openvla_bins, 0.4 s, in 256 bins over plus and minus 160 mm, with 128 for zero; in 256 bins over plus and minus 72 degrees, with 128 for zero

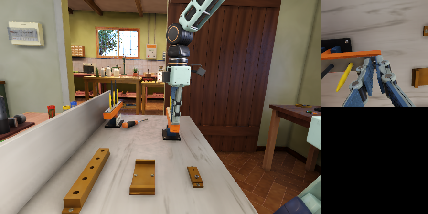R 53 39 624, -3 98 22, 22 22 -95, 8. Base. Camera 293, 3 -97 -22

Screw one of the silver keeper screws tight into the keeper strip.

128 128 128 125 208 145 1 128 128 128
